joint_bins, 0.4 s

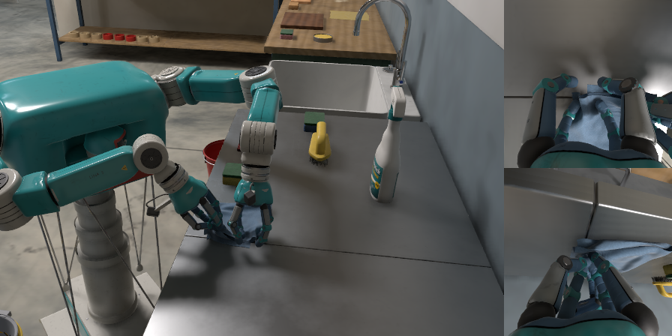R joints 90 22 -56 79 70 -71 -29, 567 83 32, 36 47 -80, -28 88 39, 0, tips 0 -3 120, 10 0 128, 0 6 124, -4 0 126. L joints 103 44 -85 67 -74 68 -45, 634 127 20, 24 -26 -94, -2 -97 26, 40, tips 0 28 123, 28 0 123, 0 -26 123, -26 0 123. Torso joints 296. Camera 1265 -362 653, -68 53 -50, 60 80 2

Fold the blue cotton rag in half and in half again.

128 128 129 127 127 130 127 0 128 128 128 128 128 128 128 128 128 128 128 128 128 131 128 134 127 127 131 54 128 123 128 124 128 128 128 133 128 133 128 128 128
